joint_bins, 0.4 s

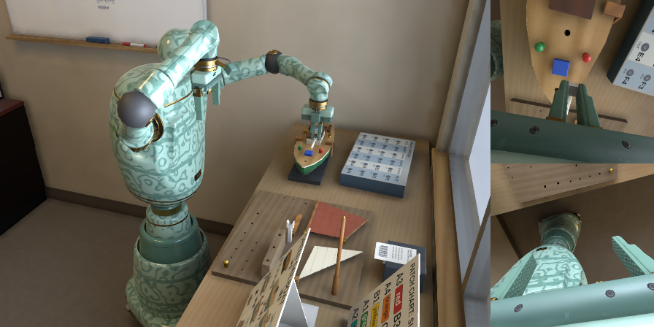R joints 148 47 -86 112 -97 143 -160, 303 -199 1278, 0 0 -100, 0 -100 0, 110. L joints 112 37 -102 84 -112 106 102, 557 218 1025, 0 -1 -100, 100 0 0, 13. Torso joints 305. Base. Camera 813 -1324 1800, -29 82 -50, 94 33 -1

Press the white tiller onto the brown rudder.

128 128 128 128 128 128 128 255 139 166 118 128 126 134 88 0 128 128 128 128
